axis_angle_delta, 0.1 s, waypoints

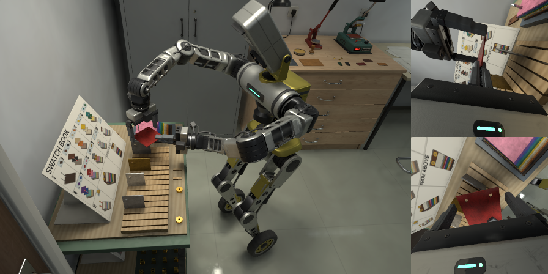R 569 -104 165, 0 0 -100, -93 -37 0, 110. L 526 -55 152, 84 -54 0, 0 0 -100, 2. Base. Camera 801 786 915, -39 -65 -65, -88 47 5

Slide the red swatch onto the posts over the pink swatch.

right position: 0.0 0.0 -0.3; rotation: 0.33 0.90 -0.28 0.1
left position: 0.0 0.0 0.0; rotation: -0.71 0.69 0.12 0.1; gripper: 0.0
base: 0.0 0.0 0.0
